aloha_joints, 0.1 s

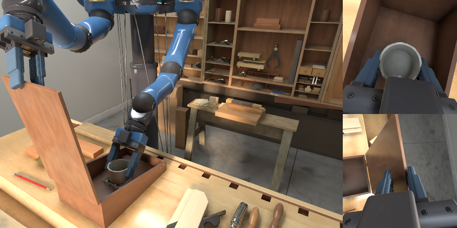R joints 12 79 44 11 -84 -62, 856 -343 370, 64 6 -76, 61 -63 47, 30. L joints -30 51 41 9 -49 -13, 741 -192 51, 53 -44 -72, -64 -77 -1, 66. Torso joints 670. Camera 1354 -178 512, -88 21 -42, 23 97 1
[-0.519, 0.898, 0.710, 0.152, -0.860, -0.233, 0.70, 0.218, 1.374, 0.769, 0.195, -1.469, -1.074, 0.32, 0.670]

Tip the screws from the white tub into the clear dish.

[-0.520, 0.912, 0.679, 0.153, -0.861, -0.234, 0.68, 0.219, 1.382, 0.748, 0.197, -1.458, -1.077, 0.32, 0.669]
